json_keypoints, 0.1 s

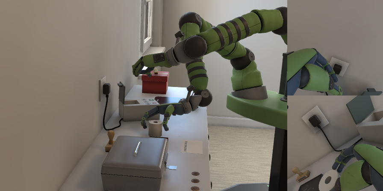R 764 -58 35, 82 37 -43, 40 -91 -2, 79, tips 15 -6 144, 23 88 144, 6 88 143. L 795 -102 235, -19 -74 -64, -95 31 -7, 19, tips 17 -17 147, 15 -68 144, 6 -34 81. Camera 1732 1106 539, -59 -77 -25, -79 61 3
{"right": {"points": [665.2, -103.1, 86.5, 744.1, -13.2, 36.3, 784.0, -103.3, 34.5], "thumb": [15.3, -5.6, 143.8], "index": [22.9, 87.9, 143.6], "middle": [6.0, 88.0, 143.4]}, "left": {"points": [818.8, -12.8, 311.7, 776.9, -96.2, 233.7, 814.0, -108.2, 236.4], "thumb": [17.0, -16.8, 146.6], "index": [14.9, -67.9, 144.2], "middle": [6.2, -33.9, 81.1]}}

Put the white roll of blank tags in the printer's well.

{"right": {"points": [665.3, -103.3, 86.5, 746.0, -17.6, 36.2, 782.2, -99.3, 34.6], "thumb": [15.2, -1.2, 144.7], "index": [22.9, 83.6, 143.6], "middle": [6.0, 83.8, 143.2]}, "left": {"points": [819.0, -12.7, 311.7, 777.2, -96.1, 233.7, 814.1, -108.0, 236.4], "thumb": [15.1, -14.0, 145.8], "index": [14.9, -68.3, 144.2], "middle": [6.3, -33.9, 82.5]}}
